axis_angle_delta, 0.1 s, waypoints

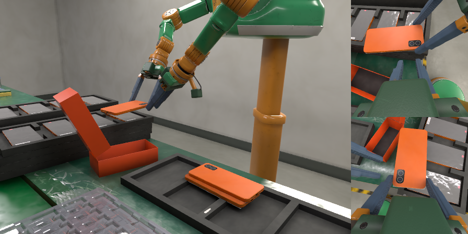R 391 71 131, 36 46 -81, 78 -62 0, 75. L 346 142 134, 54 -40 -74, -60 -80 -1, 28. Camera 317 967 331, -5 -96 -27, -100 5 1

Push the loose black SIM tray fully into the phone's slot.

right position: 0.0 0.0 0.1; rotation: 0.14 -0.04 0.99 0.6; gripper: 6.4
left position: 0.1 -0.1 0.0; rotation: -0.78 -0.48 0.40 0.5
